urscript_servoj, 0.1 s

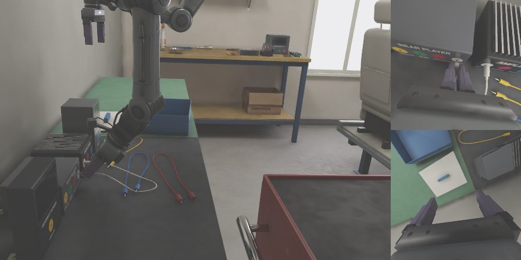R joints 28 -11 -29 84 11 -114 21, 515 3 375, 0 0 -100, 0 100 0, 94. L joints 26 55 -115 73 35 -31 -75, 317 473 50, 63 18 -76, 27 -96 0, 11. Torso joints 784. Base. Camera -149 1301 511, 17 -93 -33, -98 -20 4
servoj([0.4842, -0.1936, -0.5064, 1.4679, 0.1907, -1.9881, 0.3595]) # right
rq_move(0) # right
servoj([0.4602, 0.9620, -2.0010, 1.2767, 0.6065, -0.5388, -1.3131]) # left
rq_move(224) # left
set_torso([0.784])
set_base([0.000, 0.000, 0.0000])

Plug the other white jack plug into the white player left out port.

servoj([0.4877, -0.1953, -0.5052, 1.4639, 0.1906, -1.9864, 0.3590]) # right
servoj([0.4769, 0.9645, -1.9897, 1.2694, 0.5862, -0.5305, -1.3093]) # left
rq_move(254) # left
set_base([0.000, 0.000, -0.0004])
